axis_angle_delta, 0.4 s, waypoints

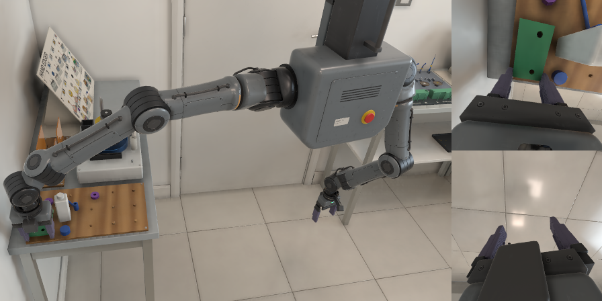R 170 -270 378, 0 0 -100, 11 -99 0, 94. L 34 896 826, 17 -3 -99, -18 -98 0, 55. Base. Camera -875 790 1777, 71 -35 -61, -39 -92 8

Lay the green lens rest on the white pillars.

right position: 0.0 -0.1 0.0
left position: 0.0 0.0 7.0; rotation: 0.94 -0.27 -0.22 0.1; gripper: 4.5
base: 0.0 0.0 0.0
